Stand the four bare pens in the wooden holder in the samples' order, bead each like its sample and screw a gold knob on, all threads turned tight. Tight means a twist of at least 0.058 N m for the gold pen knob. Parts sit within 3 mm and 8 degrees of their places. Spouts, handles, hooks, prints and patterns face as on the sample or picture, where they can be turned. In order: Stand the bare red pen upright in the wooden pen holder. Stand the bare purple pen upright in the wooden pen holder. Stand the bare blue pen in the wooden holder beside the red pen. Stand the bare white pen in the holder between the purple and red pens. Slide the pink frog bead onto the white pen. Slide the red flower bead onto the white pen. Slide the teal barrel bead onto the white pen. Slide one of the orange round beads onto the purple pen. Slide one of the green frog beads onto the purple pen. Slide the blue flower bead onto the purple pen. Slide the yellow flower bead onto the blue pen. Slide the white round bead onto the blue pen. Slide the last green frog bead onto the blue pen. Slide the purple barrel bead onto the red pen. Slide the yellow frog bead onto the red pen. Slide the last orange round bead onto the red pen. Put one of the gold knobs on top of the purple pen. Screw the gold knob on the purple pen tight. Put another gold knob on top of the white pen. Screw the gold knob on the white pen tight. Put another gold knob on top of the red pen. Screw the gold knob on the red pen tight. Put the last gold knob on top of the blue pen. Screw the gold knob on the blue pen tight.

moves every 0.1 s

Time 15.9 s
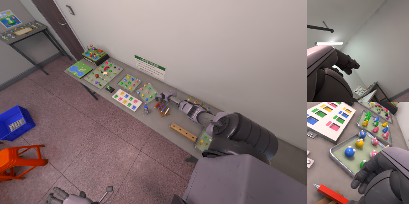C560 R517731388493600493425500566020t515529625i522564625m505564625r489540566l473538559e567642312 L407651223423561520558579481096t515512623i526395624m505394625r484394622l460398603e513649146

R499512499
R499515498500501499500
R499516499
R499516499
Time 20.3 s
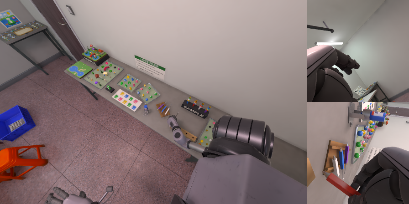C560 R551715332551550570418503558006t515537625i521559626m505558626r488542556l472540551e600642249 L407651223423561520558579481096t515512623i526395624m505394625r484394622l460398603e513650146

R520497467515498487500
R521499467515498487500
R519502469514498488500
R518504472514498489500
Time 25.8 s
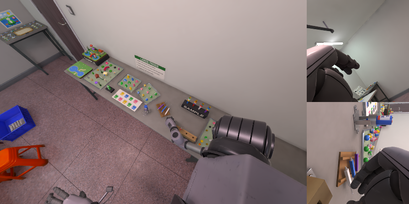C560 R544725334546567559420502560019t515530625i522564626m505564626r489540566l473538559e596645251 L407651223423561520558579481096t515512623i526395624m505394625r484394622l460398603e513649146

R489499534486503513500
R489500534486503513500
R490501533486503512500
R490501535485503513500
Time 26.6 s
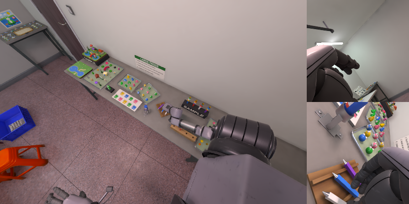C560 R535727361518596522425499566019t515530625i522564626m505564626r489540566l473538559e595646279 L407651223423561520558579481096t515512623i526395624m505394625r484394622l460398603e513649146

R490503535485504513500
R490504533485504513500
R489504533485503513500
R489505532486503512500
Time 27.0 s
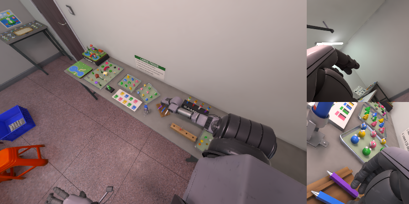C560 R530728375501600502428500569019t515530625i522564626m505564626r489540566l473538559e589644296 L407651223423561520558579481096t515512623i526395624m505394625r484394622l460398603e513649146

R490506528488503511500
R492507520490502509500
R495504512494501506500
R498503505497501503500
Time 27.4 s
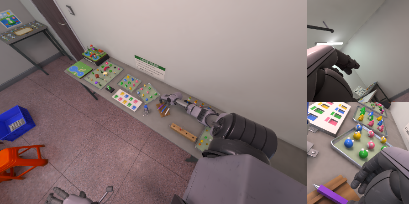C560 R527731382489599490430500571019t515530625i522564626m505564626r489540566l473538559e581641308 L407651223423561520558579481096t515512623i526395624m505394625r484394622l460398603e513649146

hold
hold
R500500499
hold
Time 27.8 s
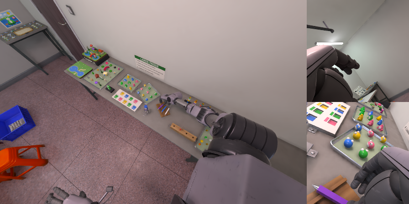C560 R527731382489599489430500572019t515530625i522564626m505564626r489540566l473538559e580641308 L407651223423561520558579481096t515512623i526395624m505394625r484394622l460398603e513649146

R499503499
R499507499
R498512498
R498515497
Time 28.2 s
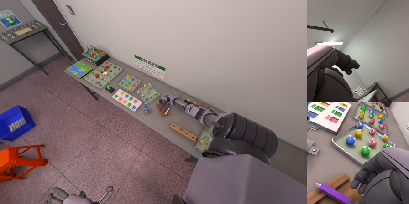C560 R526734381489599489430500572019t515530625i522564626m505564626r489540566l473538559e577642308 L407651223423561520558579481096t515512623i526395624m505394625r484394622l460398603e513649146

R497516497
R498515498
R499511500
R499507500
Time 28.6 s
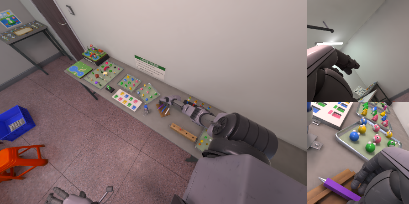C560 R525740381489599489430500572019t515530625i522564626m505564626r489540566l473538559e571643309 L407651223423561520558579481096t515512623i526395624m505394625r484394622l460398603e513650146

R500503499499500499500
hold
R500500500500500500500
Rt500502500i500497500m500498500
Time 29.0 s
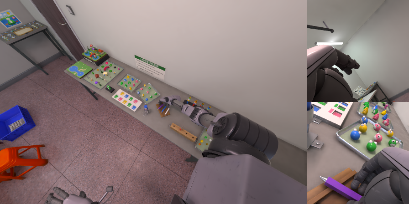C560 R525740381489599489430500572019t515530625i522564626m505564626r489540566l473538559e570643310 L407651223423561520558579481096t515512623i526395624m505394625r484394622l460398603e513649146

Rt500505500i499494500m500494500
Rt500505500i499494500
Rt500505500i499493500m500494500
Rt500505500i499493500m500494500
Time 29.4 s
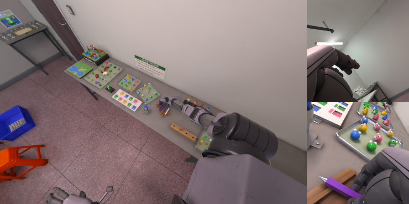C560 R525740381489599489430500572009t515534625i521557626m505558626r489540566l473538559e570643310 L407651223423561520558579481096t515512623i526395624m505394625r484394622l460398603e513649146

Rt500502499i500498499m500499499
Rt501508497i500497498m500497498r500500499l500500499
Rt501514495i500495497m500495497r500500497l500500497
Rt502516495i499492497m500493497
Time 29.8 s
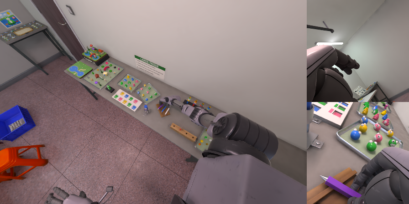C560 R525740381489599489430500572007t515535624i521557626m505557625r489540564l473538557e570643310 L407651223423561520558579481096t515512623i526395624m505394625r484394622l460398603e513649146

Rr500500497
Rr500500497l500500498
Ri499491497l500500498
Rr500500497l500500498
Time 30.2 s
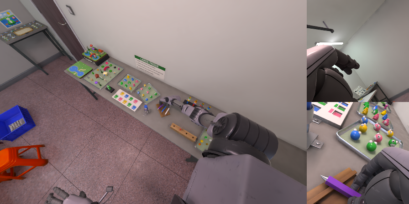C560 R525740381489599489430500572006t515536624i521557626m505557625r489540561l473538555e570643310 L407651223423561520558579481096t515512623i526395624m505394625r484394622l460398603e513649146

R500499500l500501498
R501494500r500501497l500501498
R502488498501500499500
R506477493504499496500r500501498l500501498
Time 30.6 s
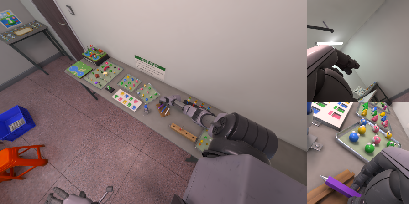C560 R526737380491599490430501572006t515536624i521557626m505557625r488541557l473539553e573643308 L407651223423561520558579481096t515512623i526395624m505394625r484394622l460398603e513649146

R509467486507499494500
R514462478511499492500
R517461472513498490500r500501499l500501499
R521461466514498489500
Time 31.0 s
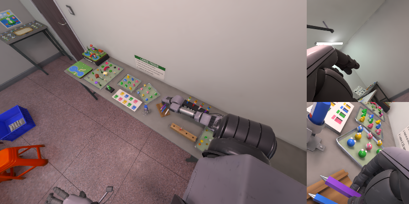C560 R532721371504600506428499570006t515536624i521557626m505557625r488542556l472540551e594642297 L407651223423561520558579481096t515512623i526395624m505394625r484394622l460398603e513649146

R523464464515498488500
R525467463515498488500
R524471462515498489500
R526473462514498488500
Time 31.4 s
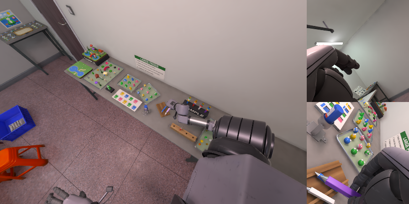C560 R543707356520594527426496568006t515536624i521557626m505557625r488542556l472540551e611634284 L407651223423561520558579481096t515512623i526395624m505394625r484394622l460398603e513649146

R527475460514498488500
R528476460515498488500
R530479458515498488500
R530482458514498487500
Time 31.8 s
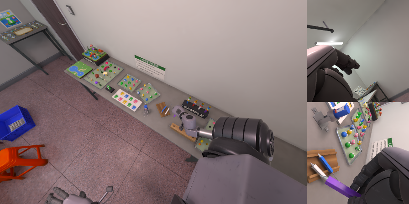C560 R555697340534582546424495565006t515536624i521557626m505557625r488542556l472540551e621628268 L407651223423561520558579481096t515512623i526395624m505394625r484394622l460398603e513649146

R531484457515498487500
R531487457515498487500
R532491456514498487500
R533496455514498487500
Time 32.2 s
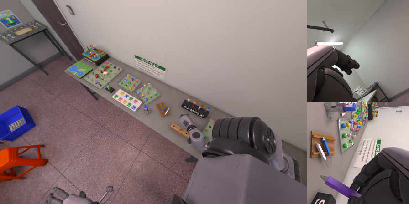C560 R568691323546563563421496562006t515536624i521557626m505557625r488542556l472540551e625620247 L407651223423561520558579481096t515512623i526395624m505394625r484394622l460398603e513650146

R533502456515498488500
R532510458515498488500
R532518458515498487500
R528528462514498487500
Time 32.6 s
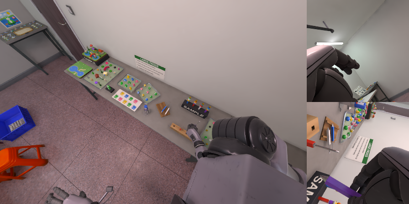C560 R581694306553539575419497558006t515536624i521557626m505557625r488542556l472540551e624614233 L407651223423561520558579481096t515512623i526395624m505394625r484394622l460398603e513649146

R524537467514498488500
R518543476513499489500
R512544484512499489500
R506537490510499491500
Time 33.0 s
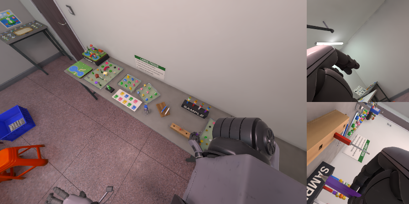C560 R587710296555515582417499555006t515536624i521557626m505557625r488542556l472540551e613626232 L407651223423561520558579481096t515512623i526395624m505394625r484394622l460398603e513649146

R502525495506500494500
R502512499
R501505500
hold
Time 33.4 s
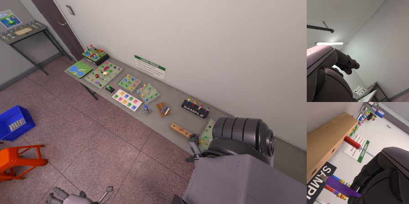C560 R588715296555510583417500556006t515536624i521557626m505557625r488542556l472540551e607633234 L407651223423561520558579481096t515512623i526395624m505394625r484394622l460398603e513650146

R500500500500500500500
hold
hold
R501502500
R501504500499500500500
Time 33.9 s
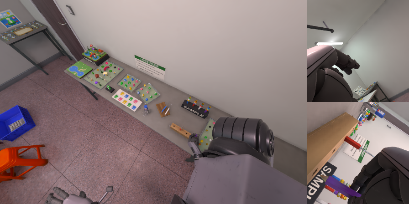C560 R588715295555510583417500556006t515536624i521557626m505557625r488542556l472540551e607633235 L407651223423561520558579481096t515512623i526395624m505394625r484394622l460398603e513649146

R500507500
R500510500499500500500
R500512500
R500513500
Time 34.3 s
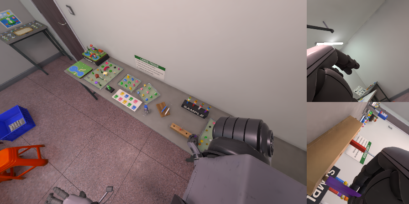C560 R588720295555511583417501556006t515536624i521557626m505557625r488542556l472540551e605635236 L407651223423561520558579481096t515512623i526395624m505394625r484394622l460398603e513649146

R500514500499500500500t501513496r500501500
R500516500
R500516500
R500515500
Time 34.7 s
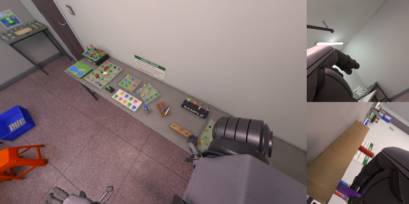C560 R588726296555511583417501555006t515535624i521557626m505557625r488543556l472540551e600640239 L407651223423561520558579481096t515512623i526395624m505394625r484394622l460398603e513649146

R500511500
R500506500
R500503500
hold
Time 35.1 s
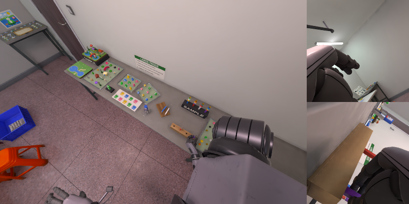C560 R588729296555511583417501555006t515535624i521557626m505557625r488543556l472540551e597642241 L407651223423561520558579481096t515512623i526395624m505394625r484394622l460398603e513649146

hold
Rt501511497i500494498m500495498
Rt500504499i500498499m500498499
Rt500499500i500501500m500501500
hold
Rt500499500i500501500m500501500
